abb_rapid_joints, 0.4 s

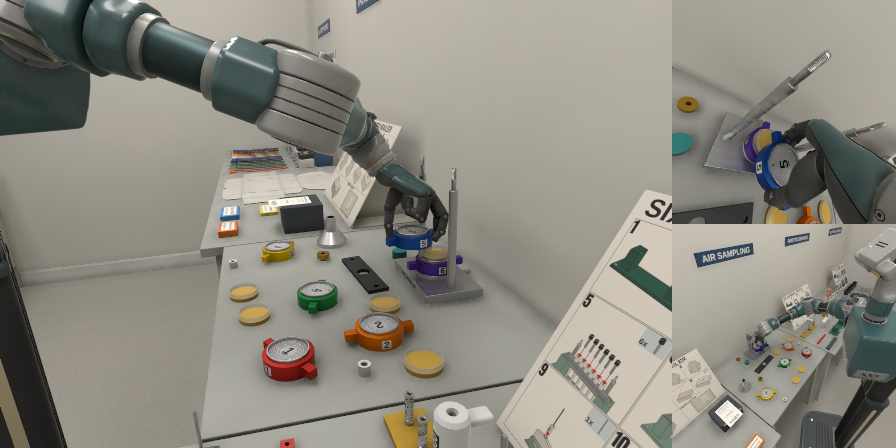R joints 58 49 -77 94 31 -89 92, 568 -286 105, -10 -10 -99, 69 -72 0, 68, tips 15 4 125, 24 87 125, 6 88 125, -10 42 56, -22 42 51. Torso joints 749. Base. Camera -12 -833 388, 56 77 -31, 80 -60 -5
MoveAbsJ [58.0,48.6,-77.4,93.7,31.2,-88.9,92.4], vmax, fine, tool0;
g_MoveTo 68.0;
Set_thumb [14.9,4.3,124.8];
Set_index [23.7,87.0,125.5];
Set_middle [6.4,87.6,125.3];
Set_ring [-10.4,42.2,56.0];
Set_little [-22.1,42.2,50.8];
Set_torso [749.5];
Set_base [0.0,0.0,0.0];

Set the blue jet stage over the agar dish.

MoveAbsJ [60.5,40.8,-74.8,77.7,33.5,-92.3,95.1], vmax, fine, tool0;
g_MoveTo 53.3;
Set_thumb [15.4,25.3,123.9];
Set_index [22.6,75.5,125.2];
Set_middle [6.4,77.0,124.1];
Set_ring [-10.6,42.4,55.8];
Set_little [-21.7,42.2,50.7];
Set_base [-0.1,0.0,0.0];
